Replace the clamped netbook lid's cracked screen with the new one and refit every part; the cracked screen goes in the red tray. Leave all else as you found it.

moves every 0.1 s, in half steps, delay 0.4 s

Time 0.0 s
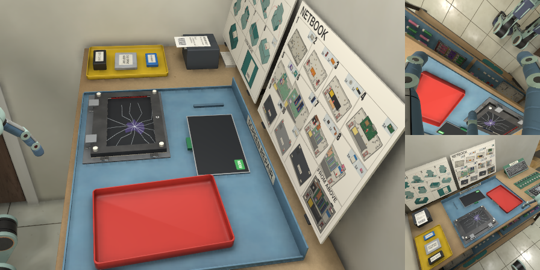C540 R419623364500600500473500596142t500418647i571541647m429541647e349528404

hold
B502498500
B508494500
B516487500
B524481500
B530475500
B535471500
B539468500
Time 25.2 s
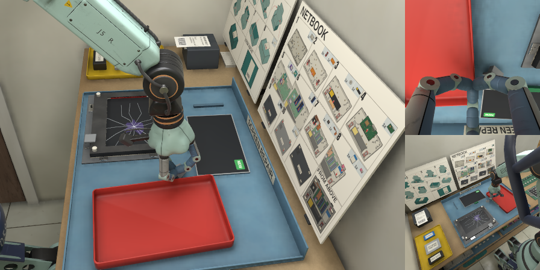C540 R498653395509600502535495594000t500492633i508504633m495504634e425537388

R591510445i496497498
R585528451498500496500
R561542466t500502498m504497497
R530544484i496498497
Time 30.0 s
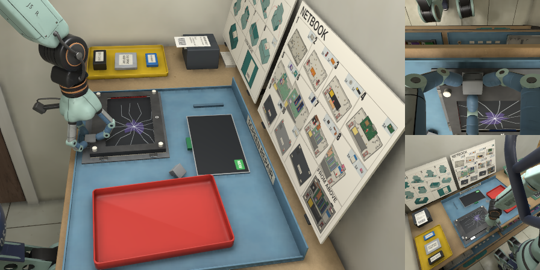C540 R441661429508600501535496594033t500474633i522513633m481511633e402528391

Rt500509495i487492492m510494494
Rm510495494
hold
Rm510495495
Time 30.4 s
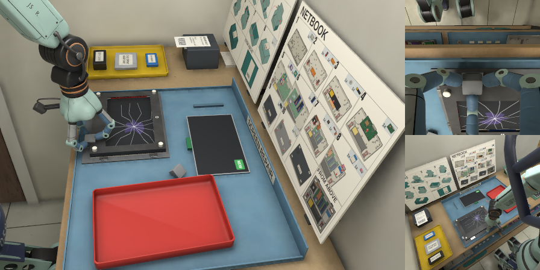C540 R441661429508600501535496594030t500475632i521512632m483510631e402528391

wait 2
R500498500
R500496500
R501494502
R501492502
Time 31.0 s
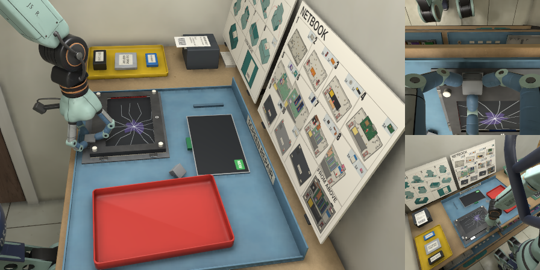C540 R441661429508600501535496594030t500475632i521513633m483510631e402528391

R500490500
R500488500
R500486500
R500486500
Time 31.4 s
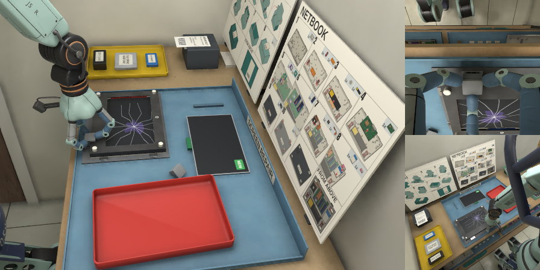C540 R441660429508600501535496594030t500475632i521513633m483510631e402528390

R500490500
hold
hold
hold
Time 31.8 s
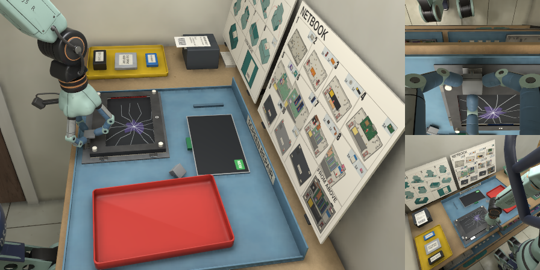C540 R441657429508600501535496594030t500475632i521513633m483510631e400527389

R512488492i487491491m509496495
R528476484
R555482467
R581494452
R598500444t500510494i486490490m510495495
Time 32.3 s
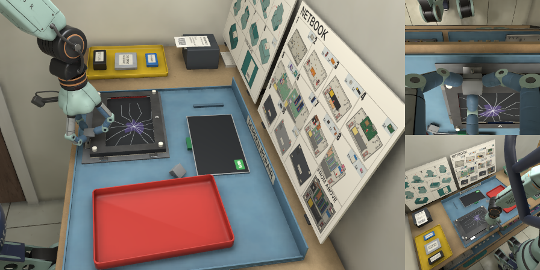C540 R441656429508600501535496594030t500475632i521513633m483510631e399527388

R602502440497500499500t500512493i485489489m512494494
R602502440t500513492i483488487m513493492
R602500440i482488486m514493492
R602500440m513493492
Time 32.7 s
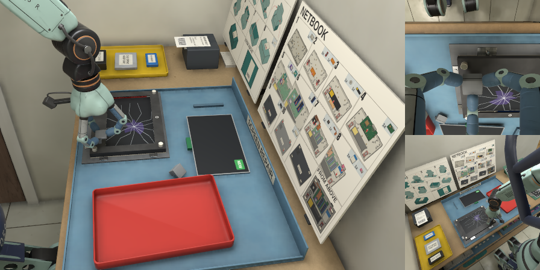C540 R450653424508600502535496594030t500475632i521512633m483510631e400527387

R602502440
R600502441
R600502441
R600502441497500499500
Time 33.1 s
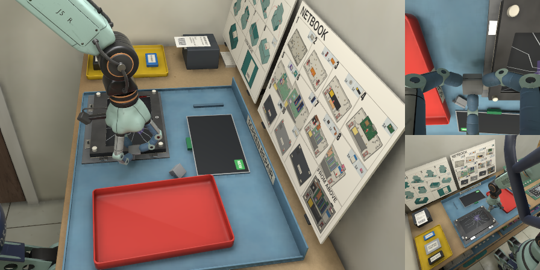C540 R474653410507600501535496594030t500475632i521512633m484510631e410530390

R600502441
R599500444
R601500443
R600502441t500514491m512493493
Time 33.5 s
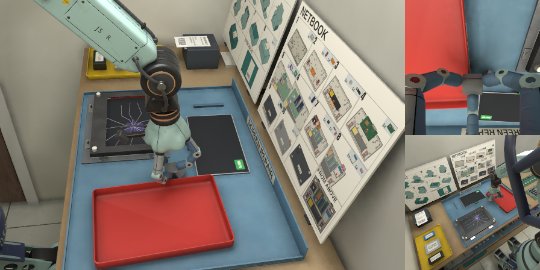C540 R496653397507600502535496594030t500475632i521512633m484510631e424537389

R597506443
R589522449
R573538458
R543546475
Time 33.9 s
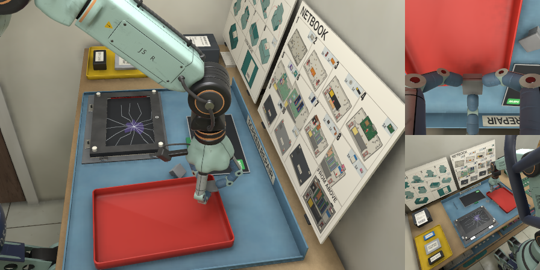C540 R518653384507600501535497594030t500475632i521512633m484510631e439547385

R517542490
R503524501t500512492i484489488m510495496
Rt500510494i487490491m507497498
Rt500510493i486490490m508496497
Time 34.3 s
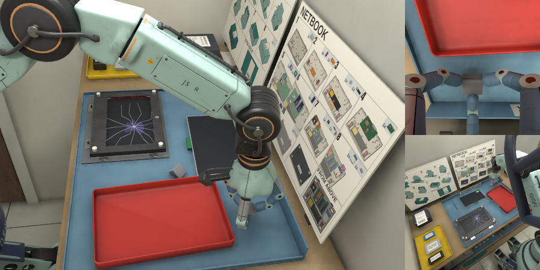C540 R535656374507600501535497594030t500476632i521512633m484510631e453561379

Rt500512492i484489488m511495494
Rt500510494i487491491m509495495
Rt500503499i495497498m503498499
Rt500499500i501500500m499501500
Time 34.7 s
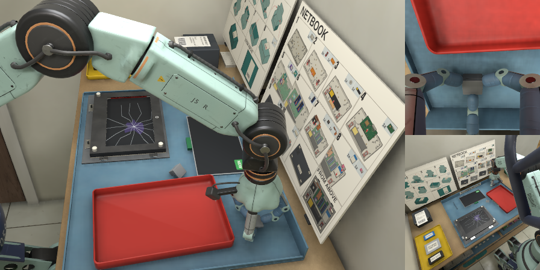C540 R539663372508600500535497594030t500476632i521512632m483510632e455565379

R498502501t500497500i503502500m497502500
Rt500495500i505503500m496503500
Rt500492500i507504500m490506500
Rt500496500i504502500m492504500
hold
Rt500501500
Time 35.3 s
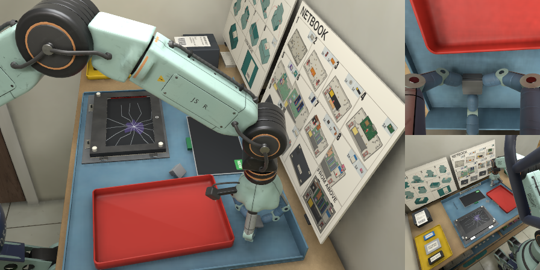C540 R539663372508600501535497594032t500475632i521513633m482511632e455565379

hold
hold
hold
R500496500
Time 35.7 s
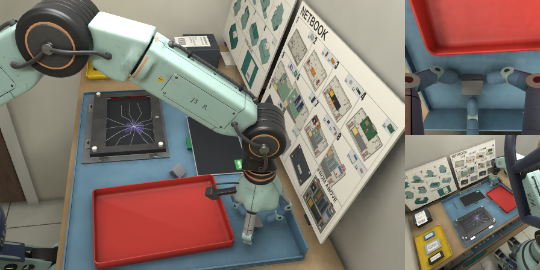C540 R539663372508600500535497594047t500468632i527516633m474515632e455565379

R498476501
R496460502
R496470502
hold
R500500500498500501500
hold
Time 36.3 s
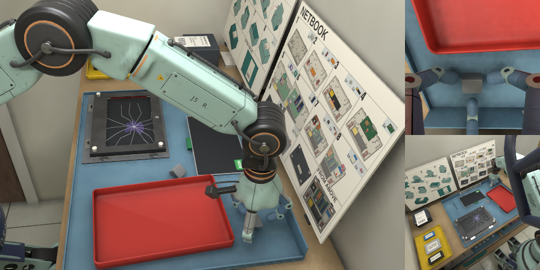C540 R539661372508600500535497594047t500469632i527516633m473516632e455564379

hold
R491488504500502500500t500505500i495497500m505497500
R479476512t500511500i490494500m510494500
R447480528500504500500i490494500
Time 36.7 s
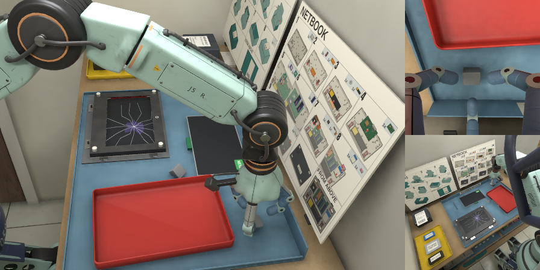C540 R538657372508600500535497594047t500469632i527516633m473516632e453562379

R418494541501506502500t500501500i498499499m502499500
R402498551500508504500t500507496i490494493m509495494
R399498553500508504500t500502500i497498500m504498500
R397498554502508504500m503498502
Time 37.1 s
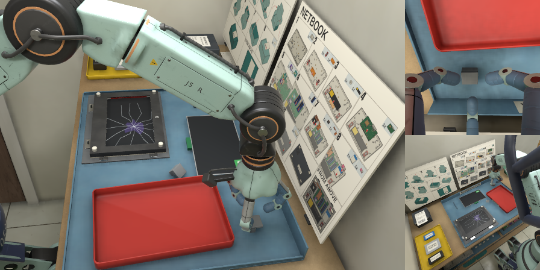C540 R536654373508600500536498593038t500474632i523514633m477514632e451559380

R396500552502508504500i502501503m499501503
R397500554500508504500t500510494i486492490m513492490
R397500554500508504500t500502500i500500501m501500500
R397498554502508504500t500506497i492495495m508495495
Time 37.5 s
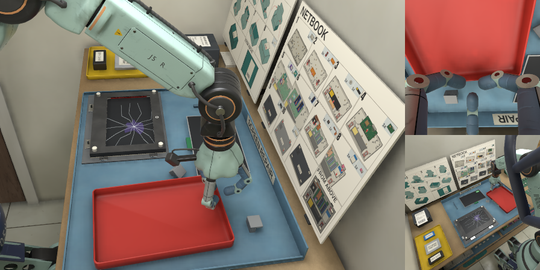C540 R519654382507600499540498592022t500480631i516509630m484509630e438546385

R399498553502508504500t500496504i507504505m493504505
R397500554503510505500
R399500553503510505500
R399500553500508504500
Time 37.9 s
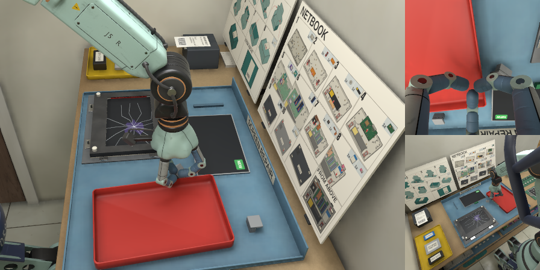C540 R494654395505600499546499589006t500487629i508505628m491505627e424536388

R397500554500508504500
R399500553503508505500
R410502548503506505500
R442518532502504504500
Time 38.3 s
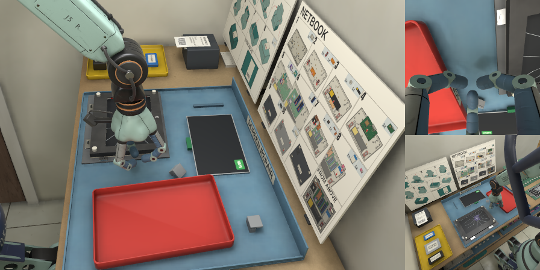C540 R471654407503600500553499585017t500483633i514508632m486508632e410530389

R475530517
R494524505
hold
hold
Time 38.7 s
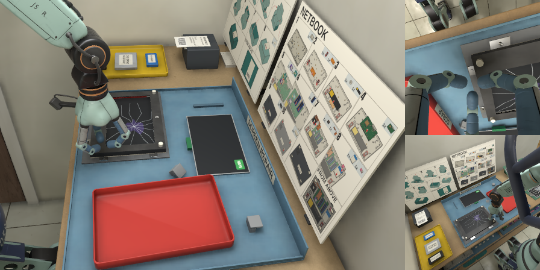C540 R450654418501600499557500582019t500483633i515508632m485509632e400527387

hold
R501514502t500506499i496498500m504498500
R501526502
R500520500t500505500i496498500m504498500
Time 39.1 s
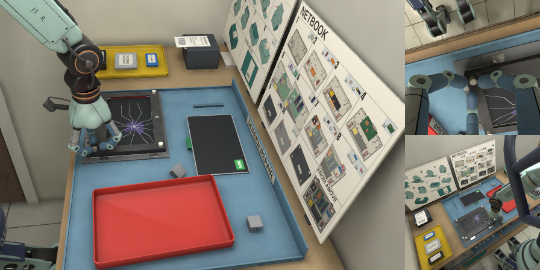C540 R446658420500600500558500582019t500483633i515508632m485509632e402528389

R500512500t500499501i500500501m504498501
R500512500m503498501
Rm503498501
Rm503498501
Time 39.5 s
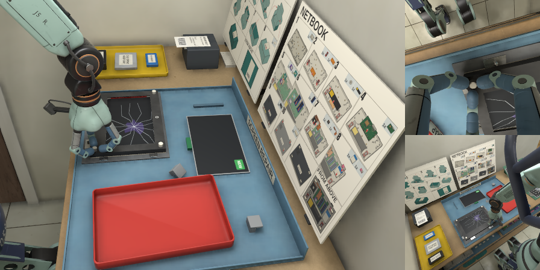C540 R446660420500600500558500582015t500485633i514508633m486508632e404528390

Rm503498501
R500506500t500499501i500500501m500500501
R499500498t500509494i487493490m512493490
R497496499t500519486i476487477m523487476
R500494500t500524478i470483464m528484463
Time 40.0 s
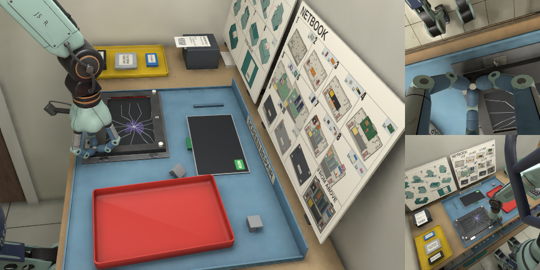C540 R446661420500600500558500582009t500487631i513507632m491505632e404528390

R500488500
R500484500
R500484500
R500486500
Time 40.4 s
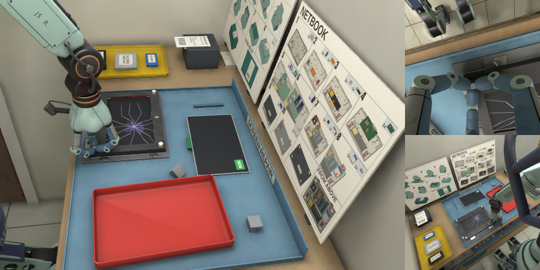C540 R446661420500600500558500582007t500488631i511506631m493504631e404528390

R500492500
hold
hold
R501484493500496500500
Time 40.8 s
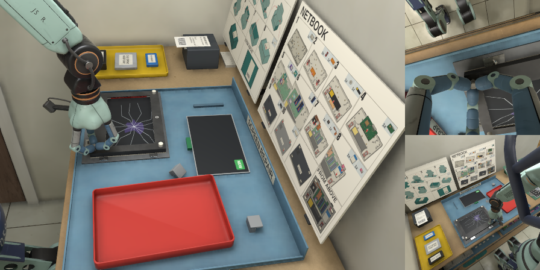C540 R446658420500600500558500582006t500489631i511507632m493505632e403528389

R505470478500490500500
R511484444500474500500
R515510420500460500500
R512534437500468500500
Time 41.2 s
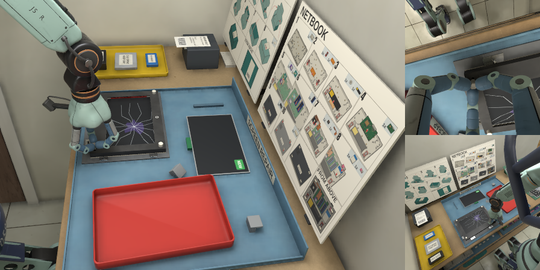C540 R446657420500600500557500582006t500489631i511507632m493505632e402527389

R504548467497482499500
R501542488
R500528496
R499512498
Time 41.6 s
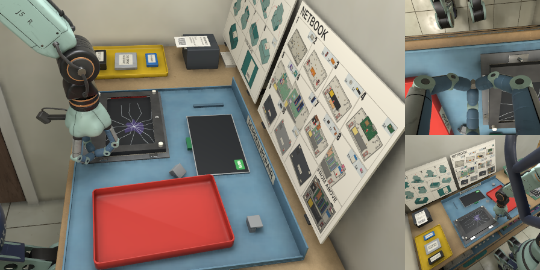C540 R449656407500600501539499592006t500489631i511507632m493505632e398526386

hold
hold
R500504500
R500502500
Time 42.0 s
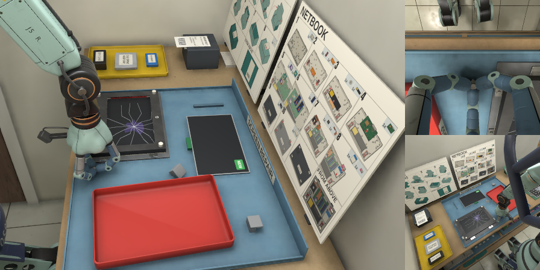C540 R449663405500600500535500594007t500489631i512507632m493505631e404528388

hold
hold
Rt500512490i482489484m518490483
Rt500500501i499500500m501500500
Rt500498500i501501500m499501500
R500502500t500497500i502501500m498501500
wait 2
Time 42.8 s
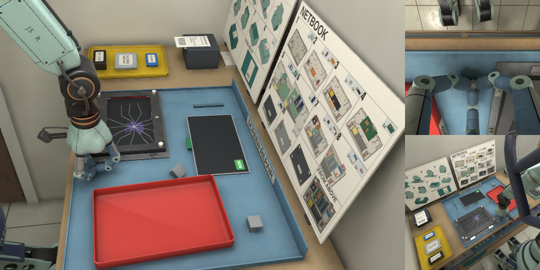C540 R449663405500600500535500594006t500489631i512507632m493505632e404528388

hold
hold
hold
hold
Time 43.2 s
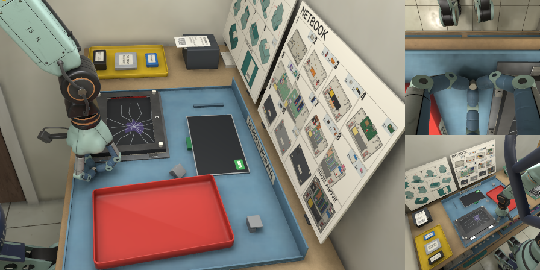C540 R449663405500600500535500594011t500486631i513508632m491506632e404528388

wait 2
Rt500497500i502502500m497502500
hold
Rt500498500i501501500m495503500
Rt500499501
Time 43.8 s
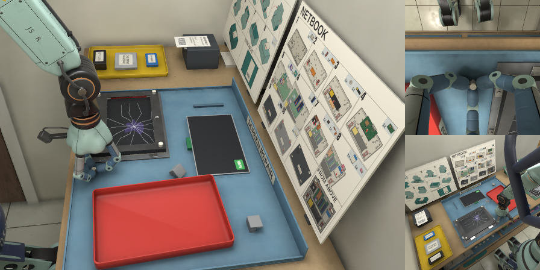C540 R449663405500600500535500594011t500486631i513508632m491506632e404528388

Ri500499501m497501501
hold
hold
hold
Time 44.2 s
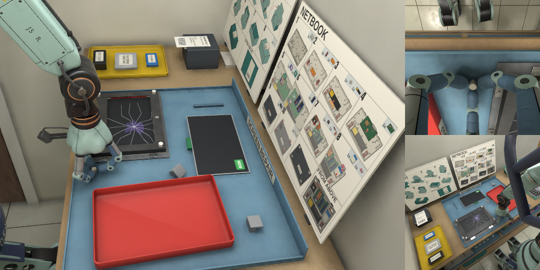C540 R449663405500600500535500594017t500483631i515509632m487508632e404528388

R500488500
R499468503
R496456524500498500500
R489458561501494502500
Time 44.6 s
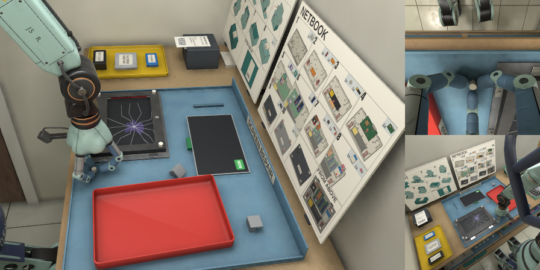C540 R449663405500600500535500594019t500482632i515509633m485509633e404528388

R484470592501490502500
R482486606500488500500
R481496613500488500500
R479500619503488501500
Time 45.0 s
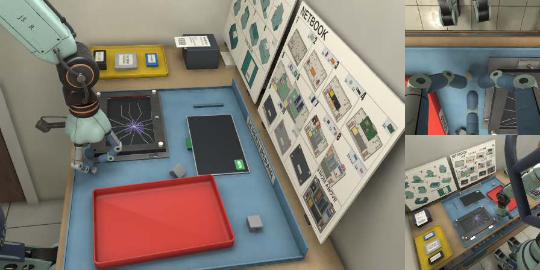C540 R448656408500600500534500594019t500482632i515508633m485508633e399527386

R479502619503488501500
R478502617503488501500
R478502617503488501500
R480502616501488502500
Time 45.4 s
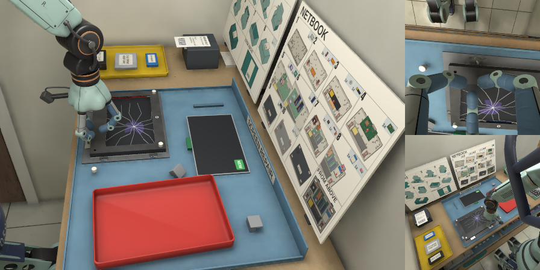C540 R445653428500600499527501596019t500482632i515508633m485508633e401527389

R479502614503488501500
R480504611503490501500
R484512587503492501500
R490530549
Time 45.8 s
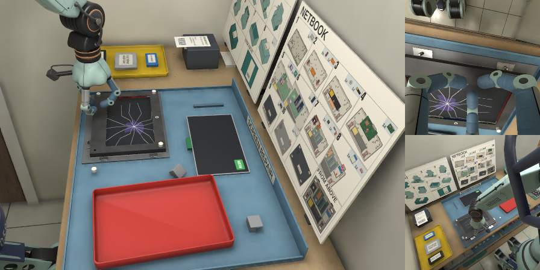C540 R440653456500600499517501599019t500482632i515508633m485508633e407531400

R497530517
R499516503502498499500
R500504500
R500500500500500500500
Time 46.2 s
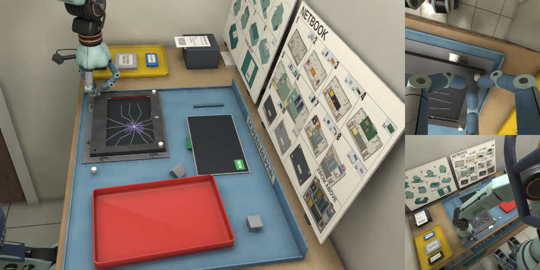C540 R437655477500600500510500599019t500482632i515508633m485508633e410537414

hold
hold
R502512499t500505500i495498500m504498500
R504524498
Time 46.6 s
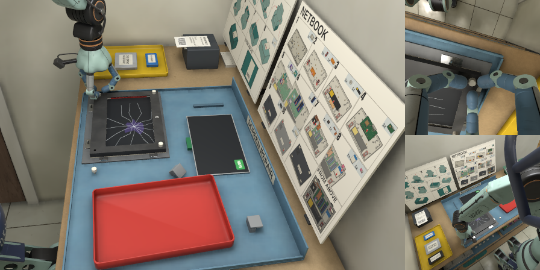C540 R436658478500600500509500600019t500482632i515508633m485508633e412539418

R504522500t500505500i495497500m504497500
R502512499t500504500i499500500m504498500
R500512500t500499500m504498500
R500514500m504498500
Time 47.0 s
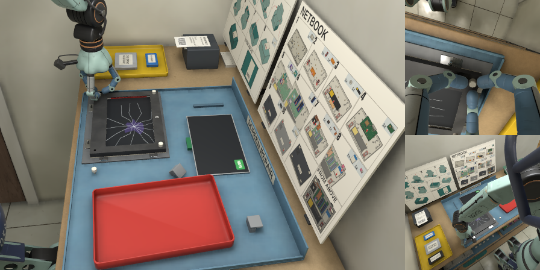C540 R437660478500600500510500600015t500485632i513508633m487508633e412539418

R500512500i500500501m501499501
Rt500510495i487493491m512494491
R501506497t500519486i476487477m522488477
R501500497t500525478i470483464m528484464
R500496500t500524479
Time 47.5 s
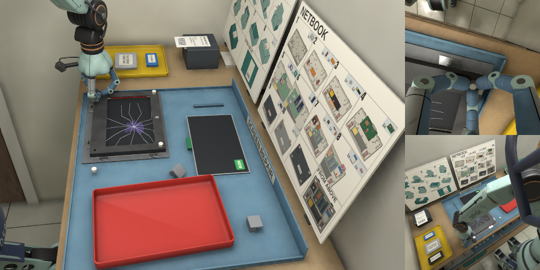C540 R437661478500600501510499600009t500486631i512507632m491505632e413540419

R500492500
R500488500
R500486500t500523477i470482463m528483463
R500486500
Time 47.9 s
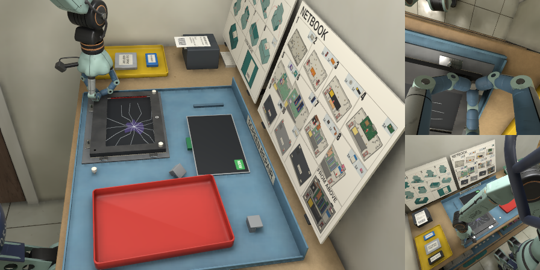C540 R437661478500600500510500600007t500489631i512507631m492505631e413540419

R500486500
hold
hold
hold
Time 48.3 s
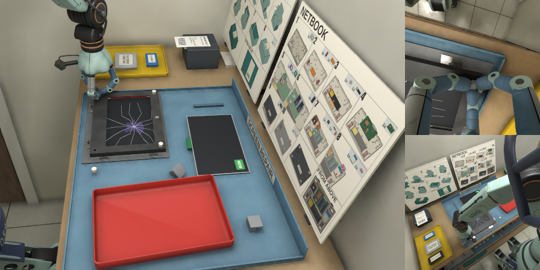C540 R437659478500600500510500600006t500489632i511507632m493505632e412539418

R503482488500502500500
R506468471
R510476433500506500500
R516492399500510500500
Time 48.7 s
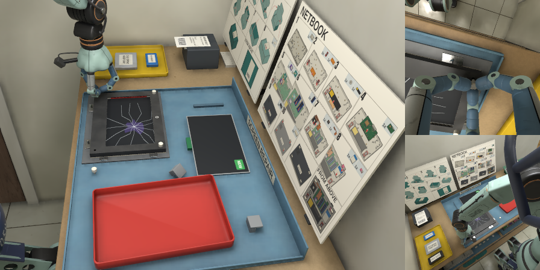C540 R437658478500600500510500600006t500489631i511507632m493505632e412539417

R519498382498510501500
R518498380498510501500
R517500379498510501500
R517500379499510498500
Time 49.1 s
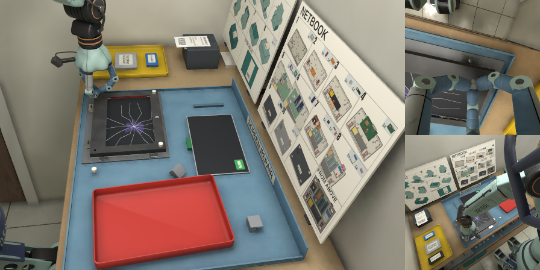C540 R439653468500600500513500599006t500489631i511507632m493505632e410535410

R517500379497510499500
R517500379497512499500
R519500378498512501500
R519500378498510501500
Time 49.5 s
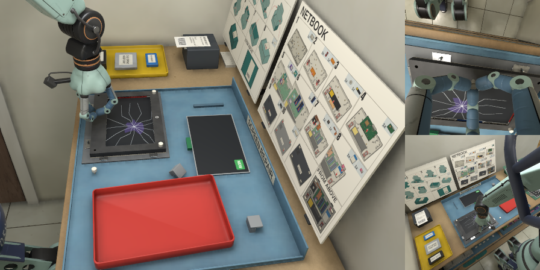C540 R442653441499600501521499598006t500489631i511507632m493505632e405529395

R519504378497510499500
R519512387497510499500
R513534416496508500500
R508552452
